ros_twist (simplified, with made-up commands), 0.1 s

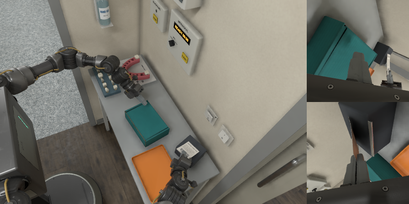R 726 -247 125, 62 64 -45, -49 -13 -86, 0. L 692 118 111, 42 -61 -67, 38 -55 74, 0. Base. Camera 354 -543 1122, 31 51 -80, 89 -45 5

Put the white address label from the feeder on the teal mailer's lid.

right_twist: {linear: {x: -0.035, y: -0.003, z: 0.126}, angular: {x: 0.00, y: 0.00, z: 0.00}}
right_gripper: {position: 0.001}
left_twist: {linear: {x: 0.000, y: 0.000, z: 0.000}, angular: {x: 0.00, y: 0.00, z: 0.00}}
left_gripper: {position: 0.000}
cmd_vel: {linear: {x: 0.000, y: 0.000}, angular: {z: 0.00}}
